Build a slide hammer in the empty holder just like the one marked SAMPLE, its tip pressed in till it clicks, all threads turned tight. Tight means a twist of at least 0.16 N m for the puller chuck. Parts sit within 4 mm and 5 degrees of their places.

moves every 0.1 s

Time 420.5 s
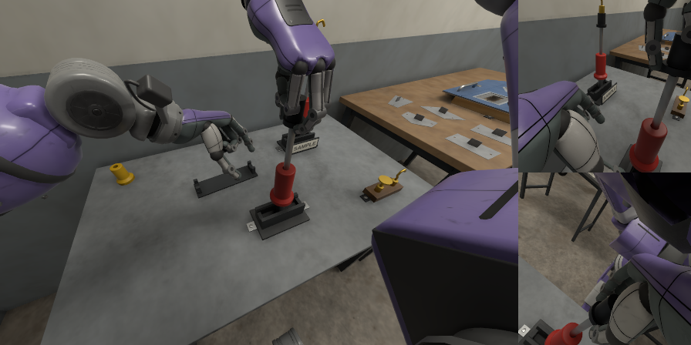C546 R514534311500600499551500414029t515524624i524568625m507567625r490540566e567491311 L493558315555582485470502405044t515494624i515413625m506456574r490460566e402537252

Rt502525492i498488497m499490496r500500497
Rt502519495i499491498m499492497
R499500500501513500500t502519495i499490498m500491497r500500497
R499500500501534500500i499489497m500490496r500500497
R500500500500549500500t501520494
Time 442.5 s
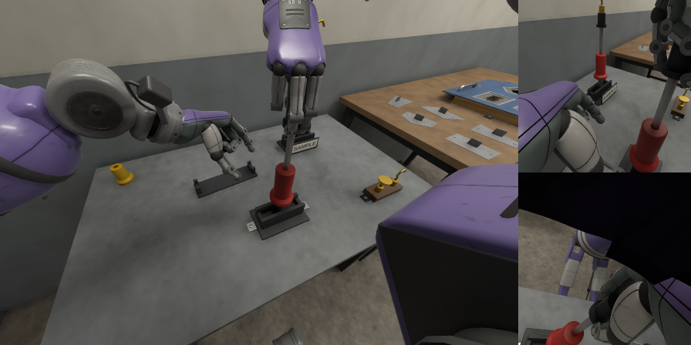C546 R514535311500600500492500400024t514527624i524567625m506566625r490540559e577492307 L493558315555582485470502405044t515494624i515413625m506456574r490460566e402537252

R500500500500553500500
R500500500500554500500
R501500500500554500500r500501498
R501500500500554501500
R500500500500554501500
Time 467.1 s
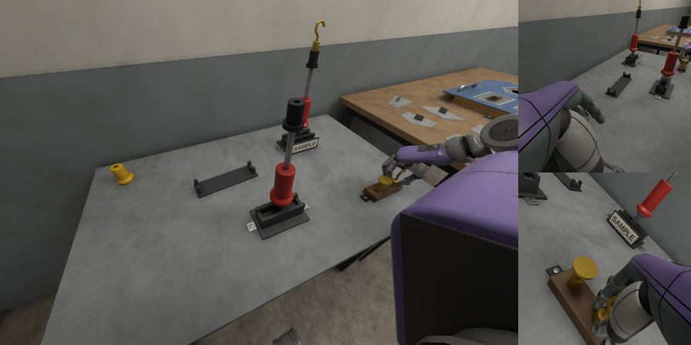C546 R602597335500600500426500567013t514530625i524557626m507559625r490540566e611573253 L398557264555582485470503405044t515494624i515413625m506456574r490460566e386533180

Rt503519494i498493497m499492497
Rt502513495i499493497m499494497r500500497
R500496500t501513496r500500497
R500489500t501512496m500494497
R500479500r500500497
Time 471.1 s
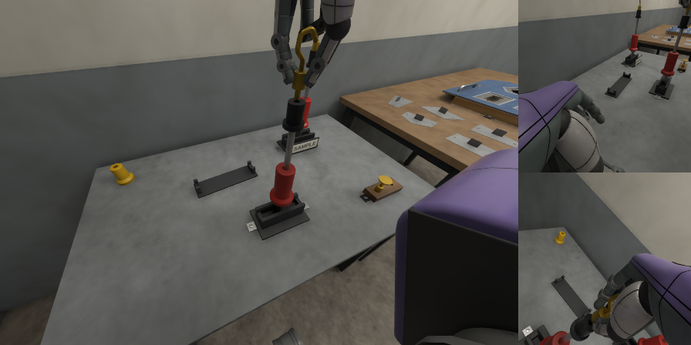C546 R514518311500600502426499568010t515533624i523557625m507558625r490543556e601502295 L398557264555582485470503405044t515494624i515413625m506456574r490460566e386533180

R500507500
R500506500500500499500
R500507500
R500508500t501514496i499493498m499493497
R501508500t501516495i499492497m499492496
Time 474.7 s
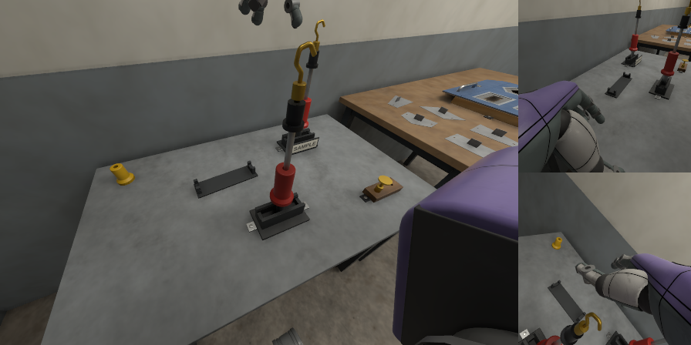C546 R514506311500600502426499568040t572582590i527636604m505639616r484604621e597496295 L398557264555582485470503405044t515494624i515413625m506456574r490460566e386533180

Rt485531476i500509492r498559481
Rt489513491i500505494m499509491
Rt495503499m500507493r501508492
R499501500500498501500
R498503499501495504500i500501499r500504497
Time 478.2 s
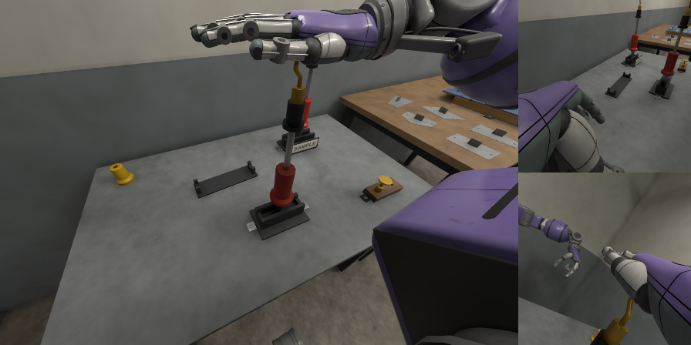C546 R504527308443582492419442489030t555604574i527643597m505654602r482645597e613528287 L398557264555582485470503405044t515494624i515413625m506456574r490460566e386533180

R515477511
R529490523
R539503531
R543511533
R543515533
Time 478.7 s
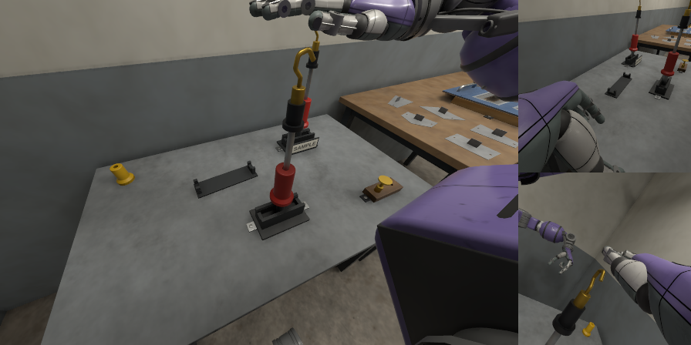C546 R521524321441580492420441489030t555604574i527643597m505654602r482645597e614531285 L398557264555582485470503405044t515494624i515413625m506456574r490460566e386533180

R543515534
R543515534
R543515534
R543515533
R541514532
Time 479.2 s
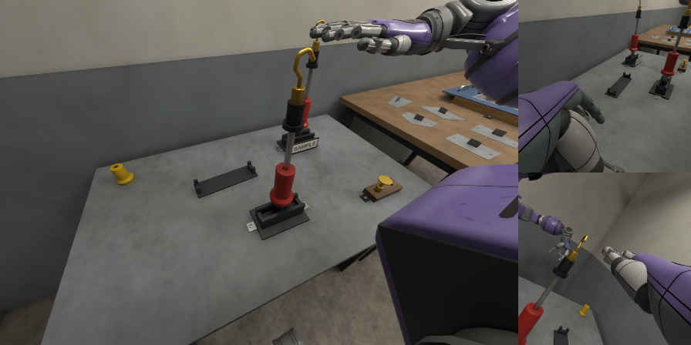C546 R544531339441580492421440489030t555604574i527643597m505654602r482645597e615533284 L398557264555582485470503405044t515494624i515413625m506456574r490460566e386533180

R534512528
R525509521
R514505512
R505502504
hold
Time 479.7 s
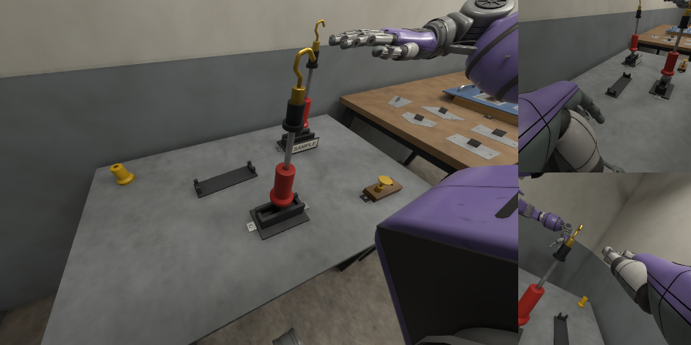C546 R553535346441581492420441489030t555604574i527643597m505654602r482645597e613530287 L398557264555582485470503405044t515494624i515413625m506456574r490460566e386533180

hold
hold
hold
hold
hold
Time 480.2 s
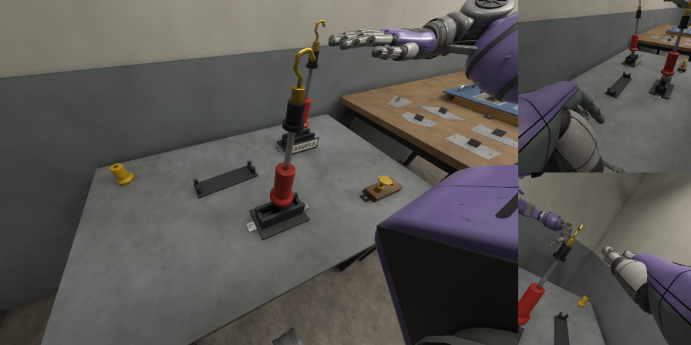C546 R553535346442581492420441489030t555604574i527643597m505654602r482645597e613530287 L398557264555582485470503405044t515494624i515413625m506456574r490460566e386533180

hold
hold
hold
hold
hold
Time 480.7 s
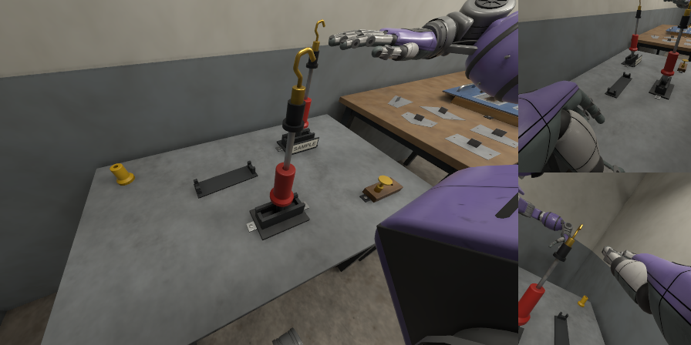C546 R553535346442581492420441489030t555604574i527643597m505654602r482645597e613530287 L398557264555582485470503405044t515494624i515413625m506456574r490460566e386533180

done
